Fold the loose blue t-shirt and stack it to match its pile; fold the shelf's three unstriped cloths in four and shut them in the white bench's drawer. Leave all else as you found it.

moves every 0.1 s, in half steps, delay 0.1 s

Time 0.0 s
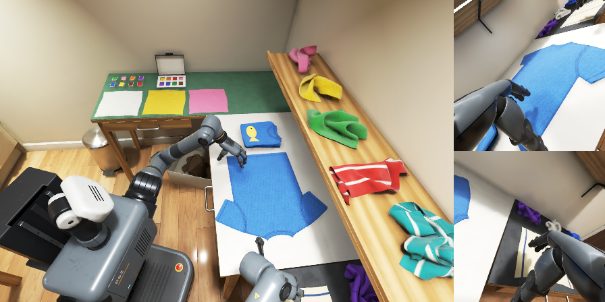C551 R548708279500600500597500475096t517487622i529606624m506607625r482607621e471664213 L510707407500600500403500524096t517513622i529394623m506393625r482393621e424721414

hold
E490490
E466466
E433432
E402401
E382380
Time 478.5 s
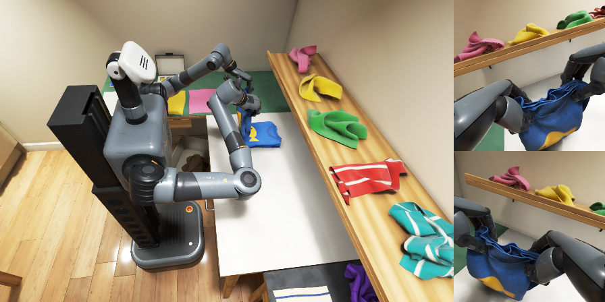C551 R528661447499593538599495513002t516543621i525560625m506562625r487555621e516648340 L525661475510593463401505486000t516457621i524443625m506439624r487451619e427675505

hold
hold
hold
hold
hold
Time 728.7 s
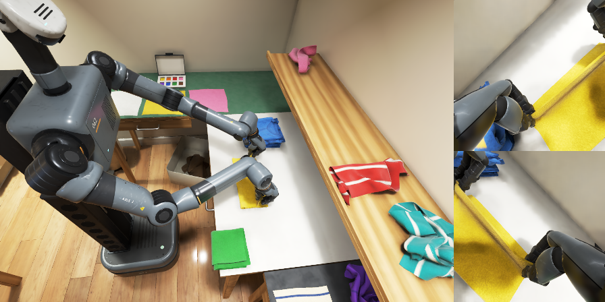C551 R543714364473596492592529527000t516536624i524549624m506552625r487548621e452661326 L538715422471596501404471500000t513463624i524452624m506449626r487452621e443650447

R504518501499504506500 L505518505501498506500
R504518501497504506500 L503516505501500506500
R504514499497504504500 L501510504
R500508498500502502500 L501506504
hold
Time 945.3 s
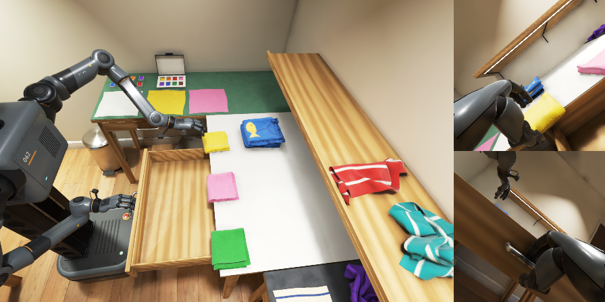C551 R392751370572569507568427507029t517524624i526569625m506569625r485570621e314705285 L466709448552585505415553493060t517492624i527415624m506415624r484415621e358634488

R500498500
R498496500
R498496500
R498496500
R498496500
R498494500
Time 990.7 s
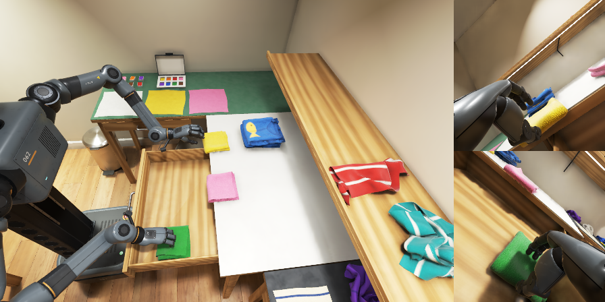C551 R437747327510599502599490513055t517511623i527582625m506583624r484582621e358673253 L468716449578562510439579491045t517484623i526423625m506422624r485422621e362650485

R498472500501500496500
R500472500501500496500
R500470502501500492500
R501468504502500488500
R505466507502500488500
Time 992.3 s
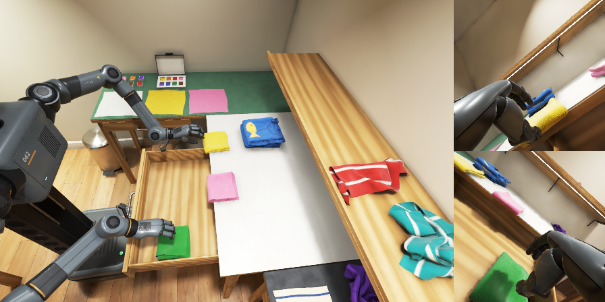C551 R441728328525597504596475513055t517511623i527582625m506583624r484582621e358666249 L468715449578562510439579491045t517484623i526423625m506422624r485422621e362650485

R526480473499500508500
R526480471499500508500
R529482470499500508500
R533486468499498508500
R535490467499500510500
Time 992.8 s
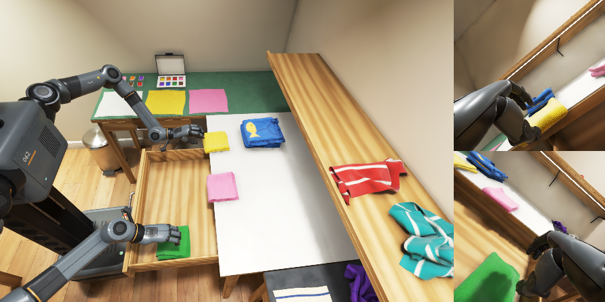C551 R449723320518598503598482513055t517511623i527582625m506583624r484582621e361657247 L468715449578562510439579491045t517484623i526423625m506422624r485422621e362650485

R537494465499500510500
R537498465498500512500
R537500465498500514500
R539500465498500512500
R539500465498500512500
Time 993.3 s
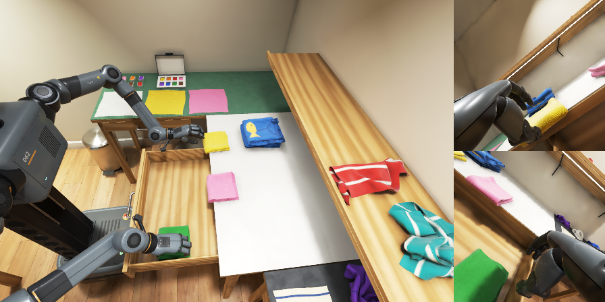C551 R459722311506600501599494514055t517511623i527582625m506583624r484582621e366652249 L468715449578562510439579491045t517484623i526423625m506422624r485422621e362650485

R539502465498500512500
R539504465498500512500
R539504467498500512500
R537506469498500512500
R534508471496500512500
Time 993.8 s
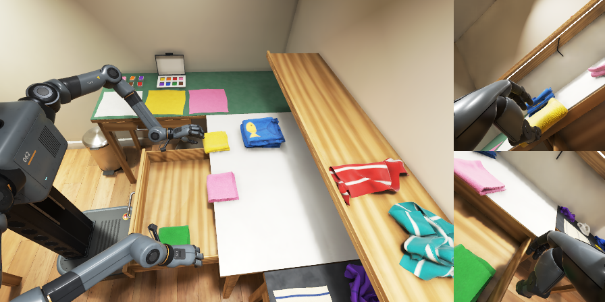C551 R469723301494600500599506514055t517511623i527582625m506583624r484582621e374652252 L468715449578562511439579491045t517484623i526423625m506422624r485422621e362650485

R534508473497500510500
R532508474499500508500
R527510478499500508500
R525512479499500508500
R521510483499502506500
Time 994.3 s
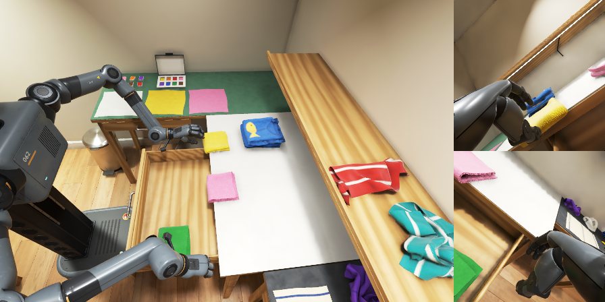C551 R478726294485599498598515514055t517511623i527582625m506583624r484582621e381655257 L468715449578562511439579491045t517484623i526423625m506422624r485422621e362650485

R512504490
R505500497
hold
hold
hold
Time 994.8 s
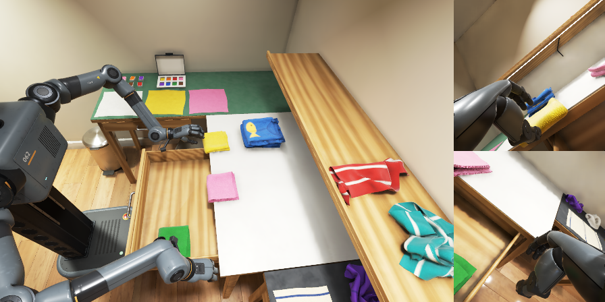C551 R480727292483599498598517513055t517511623i527582625m506583624r484582621e382656258 L468715449578562510439579491045t517484623i526423625m506422624r485422621e362650485

Lt500503501i500495501m500498501r500502500
Lt500512502i501488502m500491502r501515494
Lt500521500i502479500m500481501r502533476
Lt500524498i502479499m500475500r502534458
Lt500518497m500479499r501522455
Li501491498r500507473
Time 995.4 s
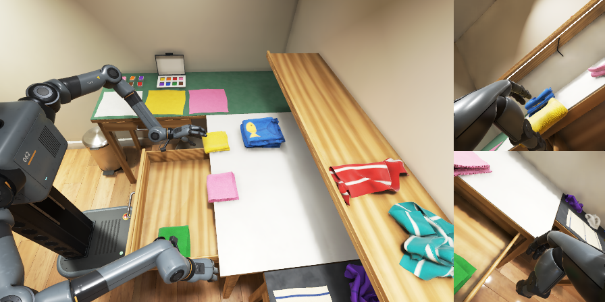C551 R480727292483599498598517513055t517511623i527582625m506583624r484582621e382656258 L468715449578562510439579491095t517509623i529398625m506397626r487459581e362650485

Lm500496499r500501489
Lr500500495
Lt500498500i499506501m500503499r500499496
L502500500t500492502i499511502m500508500
Lt500487502i499511501m500512500
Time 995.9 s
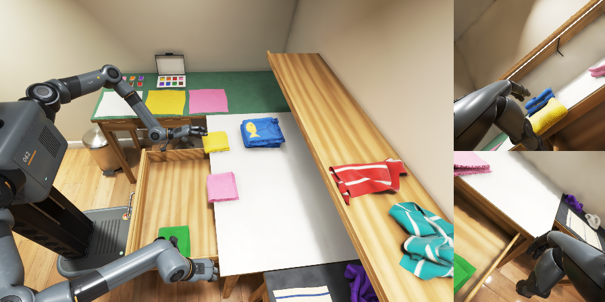C551 R480727292483599498598517513055t517511623i527582625m506583624r484582621e382655258 L468716449578562511439579491096t517511622i528400625m506396624r487460567e362650485

L502502500t500487501i499511500m500512500
L502504500i499510499m500512500
L504504501i499510500m500512500
Li499511500m500512500
L504502503t500498498i499505500m500511500
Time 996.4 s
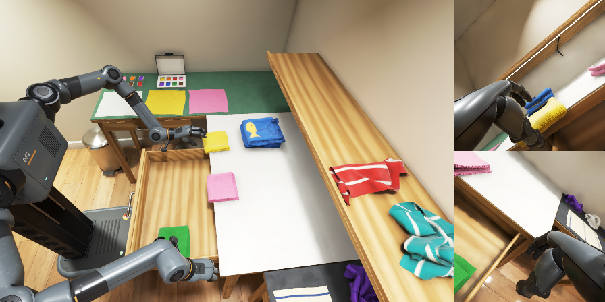C551 R480727292483599498598517513055t517511623i527582625m506583624r484582621e382655258 L469716449578562510439579491064t517497624i527417625m506416625r487459567e362651485

L504504503t500492500i500504500m500505500
L504504503t500488500i500503500m500503500
L504504503t500496500m500502500
Lt501486499i499510499m500509498r500500498
L504504501t500498500i500501500m500501500r500501500
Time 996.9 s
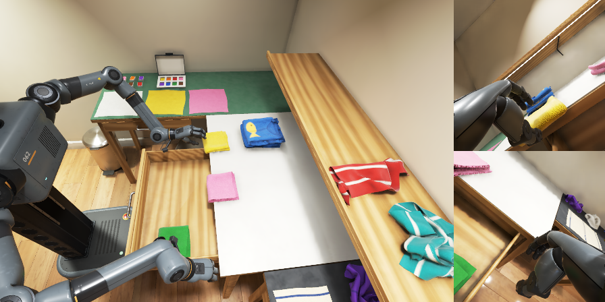C551 R480727292483599498598517513055t517511623i527582625m506583624r484582621e382655258 L470717450578562510439579491046t517487624i526424625m506424624r487459567e363651484

L504504503t500492499i500503499m500502499r500500499
L504504503t499502500i500496500m500496501r500500501
L504504503t500501500
hold
L502502500
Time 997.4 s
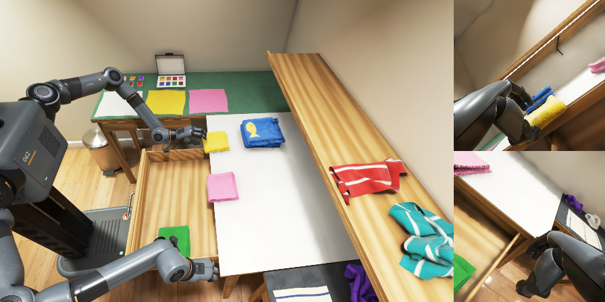C551 R480727292483599498598517513055t517511623i527582625m506583624r484582621e382655258 L471718450578562510439579491043t517483623i526423624m506423625r487460567e364652484

L504504503m500499500
L504504503
hold
L502502500
L502502500
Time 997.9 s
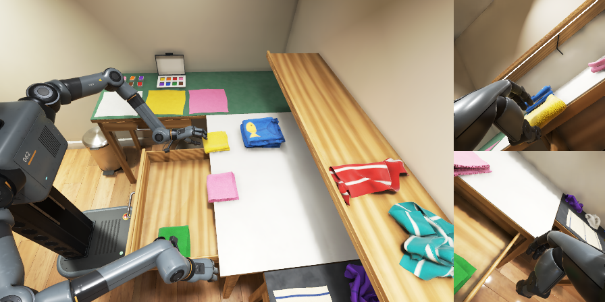C551 R480727292483599498598517513055t517511623i527582625m506583624r484582621e382655258 L472719451578562511439579491044t517484623i526423624m506422625r487460567e364653483

hold
hold
L504504501
L506506501502500498500
L508510501
L510512503
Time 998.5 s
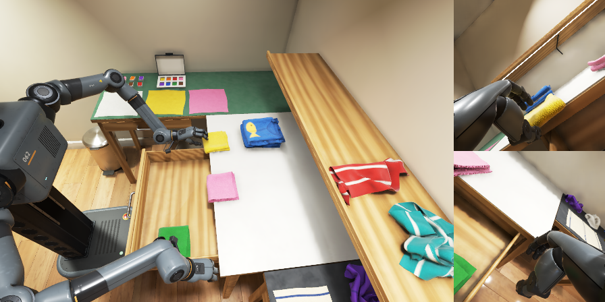C551 R480727292483599498598517513055t517511623i527582625m506583624r484582621e382655258 L474721451578561511439579492044t517484623i526423624m506422625r487460567e365654482

L510512501500502500500
L506512499
L504514503
L504514503
L504512501
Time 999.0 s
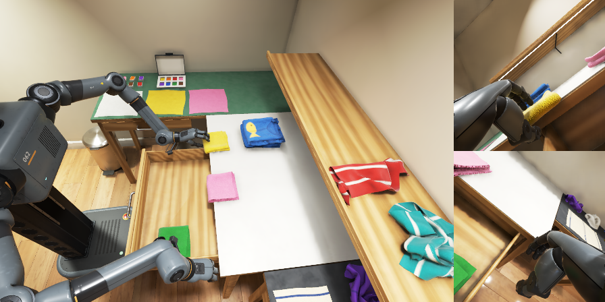C551 R480727292483599498598517513055t517511623i527582625m506583624r484582621e382655258 L476725451578561510439579492044t517484623i526423624m506422625r487460567e366657480

L502510498
hold
L500502500
Li500499500
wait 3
L500498500t500496500i500504500m500505500
L502496500
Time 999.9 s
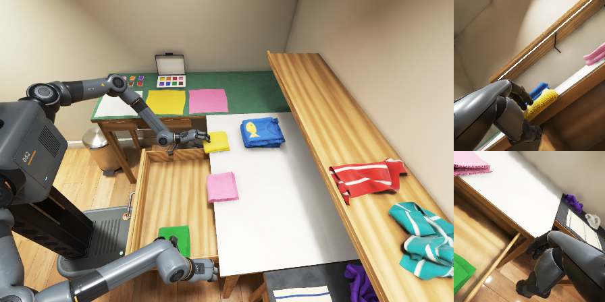C551 R480727292483599498598517513055t517511623i527582625m506583624r484582621e382656258 L476726451578561510439579492043t517483623i526423624m506423625r487460567e367658480

L504494501t500496500i500504500m500505500
Lt500496500i500504500m500505500
L500496500i500504500m500505500
L502494500t500497500i500504500m500505500
L502494500t500497500i500504500m500506500
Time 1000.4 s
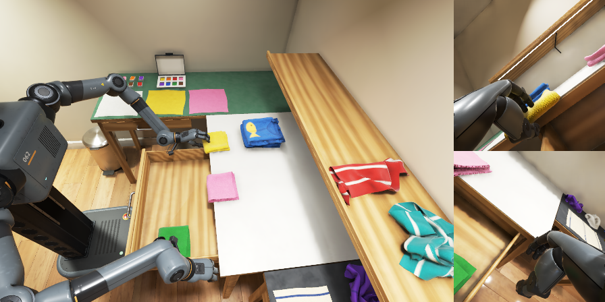C551 R480727292483599498598517513055t517511623i527582625m506583624r484582621e382656258 L477724451578561510439579492031t517477623i526429624m506430625r487460567e367657480

L502494502t500496500i500504500m500506499
L502494502i500504500m500506499
L502494500t500496500i500504500m500506499e506490499
Re502492498 L502496500t500496500i500504500m500505500e504492499
L502496500t500496500i500504500m500505500
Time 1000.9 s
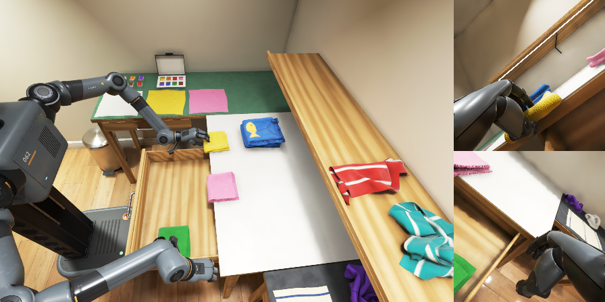C551 R480727292483599498598517513055t517511623i527582625m506583624r484582621e382655258 L477723451578561510439579492020t517473624i525435624m506437625r487460567e367656480

L502496500500498502500t500495500i500504500m500505500
L502494500t500495500i500505500m500506500
Lt500494500i500505500m500506500
Lt500493499i500505500m500507499
Lt500492499i499506500m500508499
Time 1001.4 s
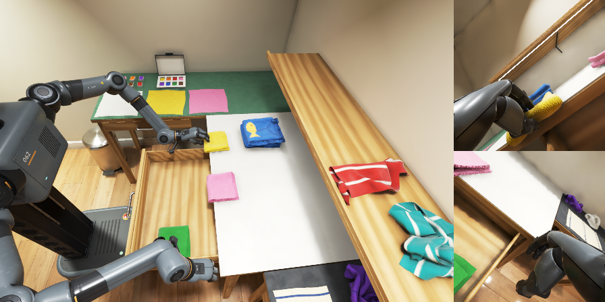C551 R480727292483599498598517513055t517511623i527582625m506583624r484582621e382654258 L477722451578562511439579492013t517471625i525440625m506442626r487460567e367655480

Lt500496499i499507500m500506499
Li499508499m500503498
Li499509499
Li499509498
Lt501488497i499507497m500507497
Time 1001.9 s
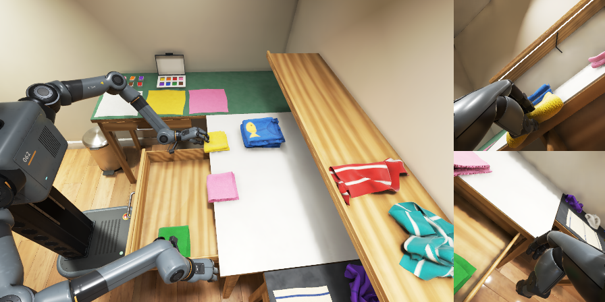C551 R480727292483599498598517513055t517511623i527582625m506583624r484582621e382654258 L477722451578562511439579492011t517472625i524446626m506443626r487460567e367655480

Lt502473491i499513494m500514494r500500497
Lt505459483i499518491m500520490
Lt505456479i498520489m500520488r500500497
L500502500t505456479r500500497
Li498522489r500500497
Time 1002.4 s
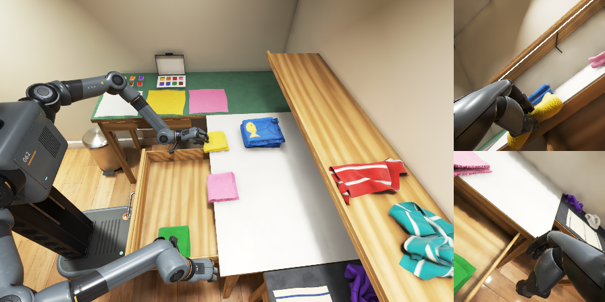C551 R480727292483599498598517513055t517511623i527582625m506583624r484582621e382655258 L477722451578562511439579492005t517468624i524446625m506447625r487460563e367655480

Lt505459480r500500497
L500496500500500502500m500520488r500500497
L502486500499500506500
L502478500499500510500i498524489r500499497
L502474500498500512500
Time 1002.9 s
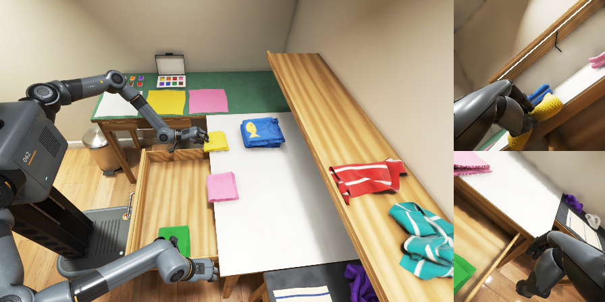C551 R480727292483599498598517513055t517511623i527582625m506583624r484582621e382655258 L477720451575565511435576491005t517468624i524446626m506447625r487459559e366653482

L502474502496500514500
L502472502496500514500r500499499
L502472500498500514500t505458479
L502474500498500516500r500499499
L504474501497500518500e499464504
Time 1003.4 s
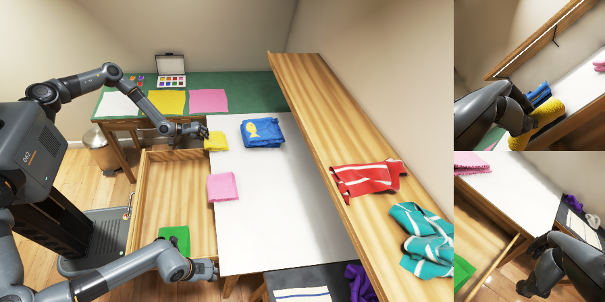C551 R480727292483599498598517513055t517511623i527582625m506583624r484582621e382654258 L478713452565575509426566489004t517468624i524447626m506448625r486458557e364645485

L506476499497500518500e504464501
L508474501497500518500i498523489
L508476499497502520500
L508474501499502520500m500519489
L508474501499500520500
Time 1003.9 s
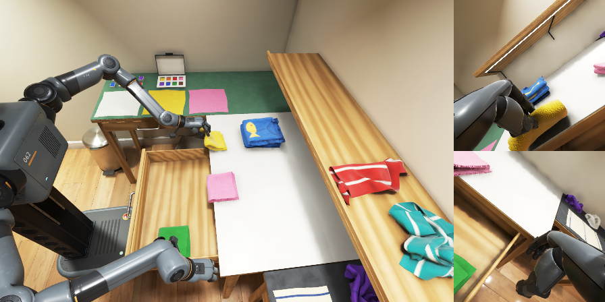C551 R480727292483599498598517513055t517511623i527582625m506583624r484582621e382655258 L479707451551586506415551489004t517469624i524448625m506448624r486457556e365635484

L510472501497498520500m500519489
L510470501497500522500
L510466501499500522500
L510462499499500522500e518436472
L510458499497498524500e517432468
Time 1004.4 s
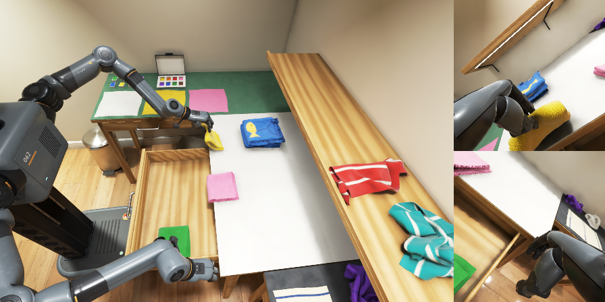C551 R480727292483599498598517513055t517511623i527582625m506583624r484582621e382655258 L481698452533594504406533488004t517469625i524448625m506449624r486457556e368622480

L510456501497498524500e515438466
L508464499497500524500e515446464
L508468499499500524500e518454462
L503478494499498520500t505456478e515466468
L497490492498498516500e511482477
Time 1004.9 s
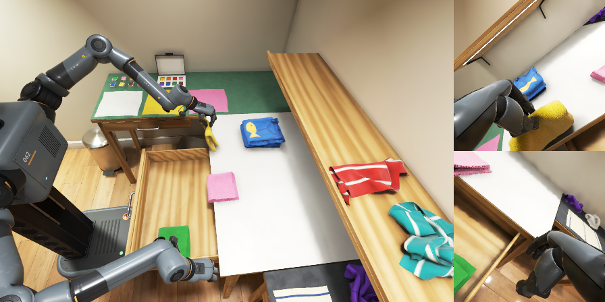C551 R480727292483599498598517513055t517511623i527582625m506583624r484582621e382654258 L483689451513599501402513487004t517470625i524449625m506450624r486457556e372609471

L488496482499500510500i498522490e503494494
L478498469501500506500e493502509
L467500459501500504500m500518490e487510518
R498500500 L460500452499500504500t506454478m500518490
L459500448499500504500i498521490
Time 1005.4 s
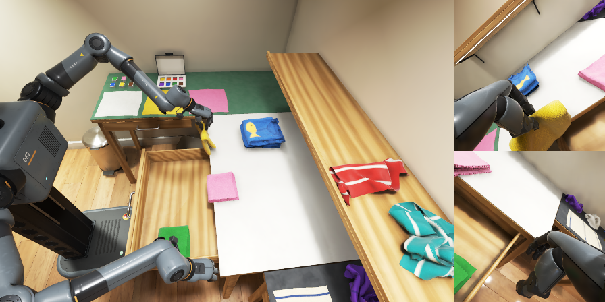C551 R480727292483599498598517513055t517511623i527582625m506583624r484582621e382654258 L476689442506600501401506486004t517471625i524451625m506451624r486457556e370609473

L461498448499500504500m500518489
L466500453499500504500i498521489
L475500462499500504500t506453477
L484508471
L491516479
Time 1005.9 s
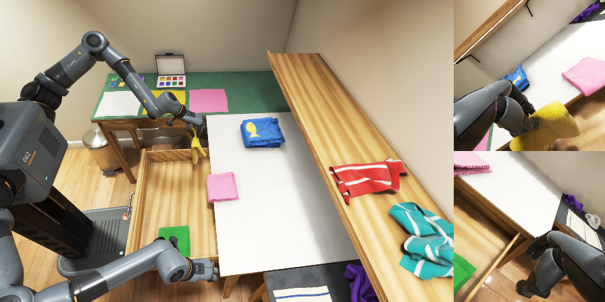C551 R480727292483599498598517513055t517511623i527582625m506583624r484582621e382654258 L468689430504600500401504486004t517471625i524450625m506451624r486457556e370608473

L494528483
L496540483
L496548485e517520492
L497552490e517522492
L497550492e517528496
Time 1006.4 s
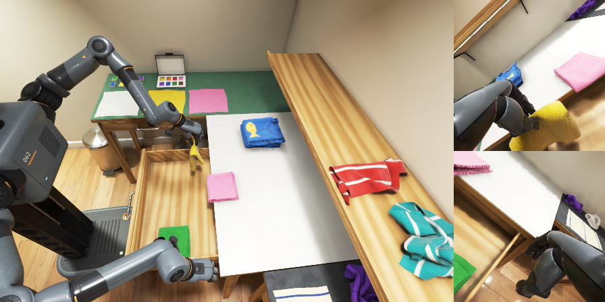C551 R480727292483599498598517513055t517511623i527582625m506583624r484582621e382655258 L467701426504600500401504486004t517471625i524450625m506451624r486457556e374613471

L499546496e512526500
L498540498e510524499
L500538502e508522499
L502534500
L500532500
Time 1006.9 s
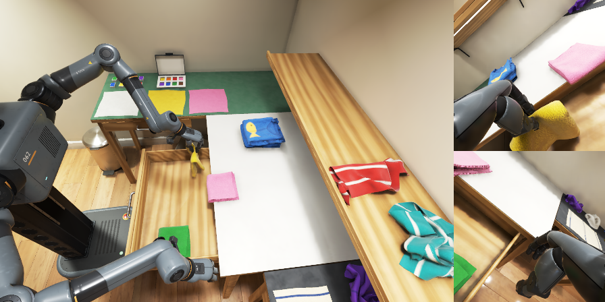C551 R480727292483599498598517513055t517511623i527582625m506583624r484582621e382655258 L467712425504600500401504486004t517471625i524450625m506451624r486457556e378620470

L502528500
L502528500
L502526500
L502524500
L502516500
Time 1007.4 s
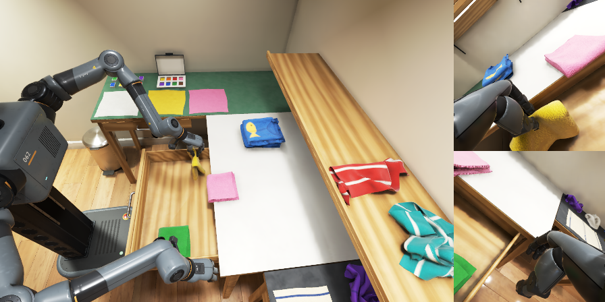C551 R480727292483599498598517513055t517511623i527582625m506583624r484582621e382654258 L468720425504600500401504486004t517471625i524450625m506451624r486457556e379625470

hold
L500500500
hold
hold
hold
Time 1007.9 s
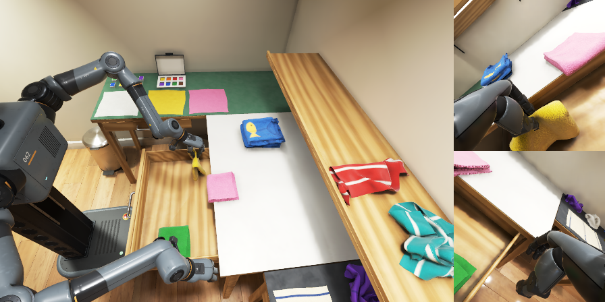C551 R480727292483599498598517513055t517511623i527582625m506583624r484582621e382654258 L468721425504600500401504486004t517471625i524450625m506451624r486457556e380626470

hold
hold
hold
hold
hold
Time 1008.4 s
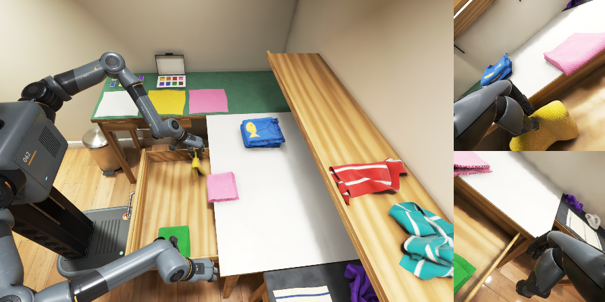C551 R480727292483599498598517513055t517511623i527582625m506583624r484582621e382654258 L468721425504600500401504486004t517471625i524450625m506451624r486457556e380626470

hold
hold
L500500500501500496500
L502500502501500492500
L499502504501502490500
L499502504501502490500
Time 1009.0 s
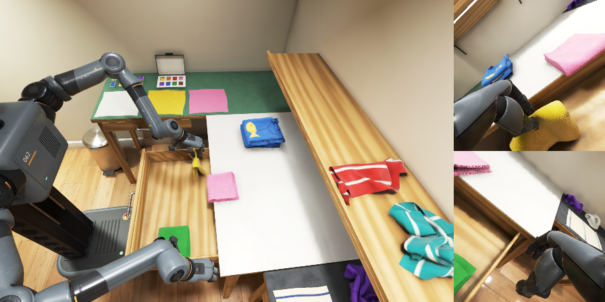C551 R480727292483599498598517513055t517511623i527582625m506583624r484582621e382654258 L468721426508600501401508487004t517471625i524450625m506451624r486457556e379628471

L500504502502500488500
L500504500502500486500e497514506
L500504502502500486500
L498506502502500486500
L496508499502500486500
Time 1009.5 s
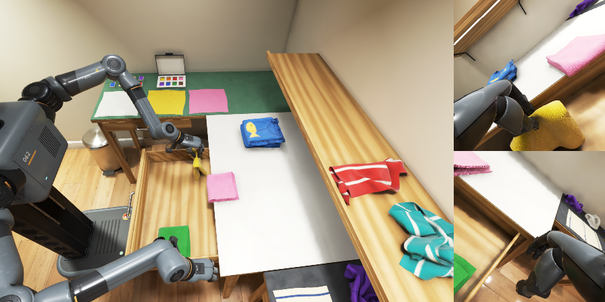C551 R480727292483599498598517513055t517511623i527582625m506583624r484582621e382654258 L469722426520598503403520487004t517470625i524450625m506451624r486457556e377632474

L492508499500500488500
L480506497499500490500
L468506495501500490500
L456510494501500490500
L451514491501500492500
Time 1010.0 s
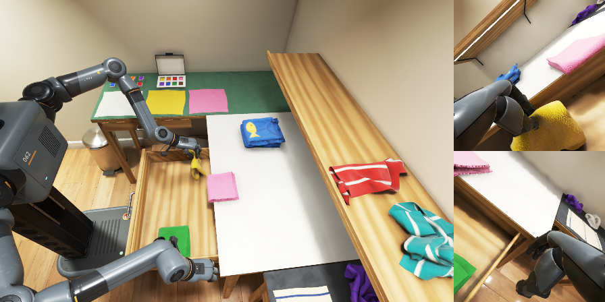C551 R480727292483599498598517513055t517511623i527582625m506583624r484582621e382654258 L464724425530595504406530487004t517470625i524449625m506450625r486457556e373637478

L453512491501500494500e490508513
L457512492m500519488e489504508
L461512492e491508509
L461516492e491506507
L461518492
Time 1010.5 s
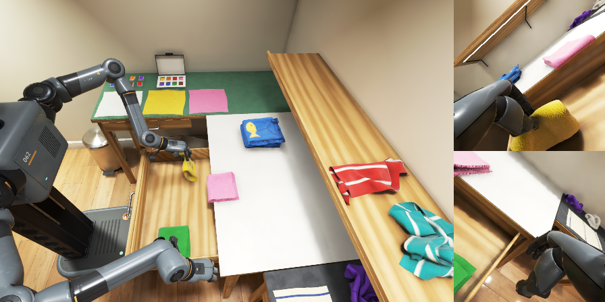C551 R480727292483599498598517513055t517511623i527582625m506583624r484582621e382655258 L452727423533594504407534487004t517470625i524449625m506450625r486457556e370639480

L463516493
L463518493500500502500
L465520493499500504500
L466522495499500506500
L468524495499500506500e500508498
